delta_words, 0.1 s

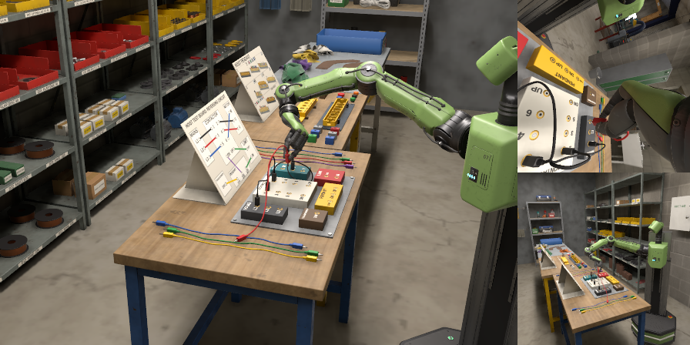R 107 719 1813, -38 80 -46, 68 -10 -73, 1, tips 16 35 125, 16 58 126, 6 45 63, -10 43 56. Base. Camera 1676, 0 40 92, 100 -1 0

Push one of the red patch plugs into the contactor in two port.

R left 12 down 25 away 4 tipaway 2 cw 2 tipleft 4 close 1t501510496i502489496m500500500r500501500 B500500500
